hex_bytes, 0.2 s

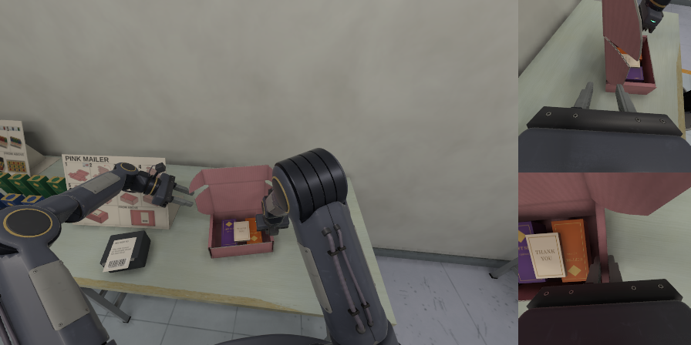R 43 698 459, -3 97 26, 99 0 12, 12. L -257 583 522, 76 63 15, 14 7 -99, 42. Base. Camera 757, 0 66 75, 100 0 0

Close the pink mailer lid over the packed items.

800800800800800800FFF80A7F880C8008008009E8800800800
